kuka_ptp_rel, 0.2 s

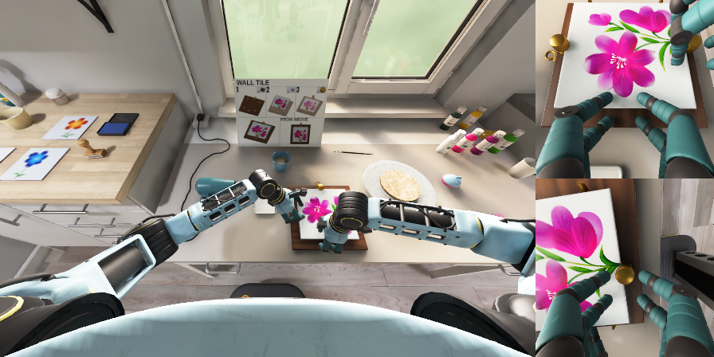R joints 49 63 -86 131 53 -78 -102, 302 -197 53, 1 0 -100, -99 12 -1, 35, tips 18 -26 131, 19 26 131, -19 25 131, -19 -25 131. L joints 34 12 -63 86 54 -64 55, 404 -109 40, 0 -56 -83, -100 1 0, 30, tips 19 23 131, 19 -23 131, -19 -23 131, -19 23 131. Torso joints 724. Base. Head 0 55. Camera 123 -1 653, 57 0 -82, 0 -100 0

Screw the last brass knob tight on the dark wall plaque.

R: PTP_REL {A1 2.49, A2 1.63, A3 -3.64, A4 1.56, A5 -0.36, A6 1.66, A7 -24.19}
L: GRIP(29.8)
